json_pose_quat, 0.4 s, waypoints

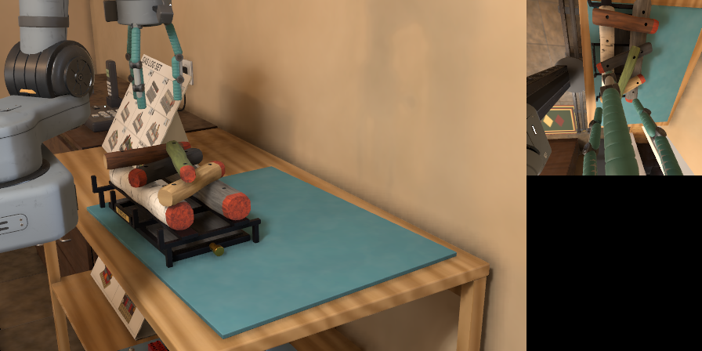R 387 252 295, 1 1 -100, 69 72 1, 80. Base. Camera -38 -947 562, 46 83 -32, 87 -49 -2
{"arm": {"position": [0.387, 0.252, 0.295], "rotation": [0.005, 0.373, 0.928, 0.005], "gripper": 0.080}, "base": [0.000, 0.000, 0.000]}

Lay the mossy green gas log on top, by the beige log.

{"arm": {"position": [0.377, 0.252, 0.314], "rotation": [-0.003, 0.374, 0.928, 0.001], "gripper": 0.128}}
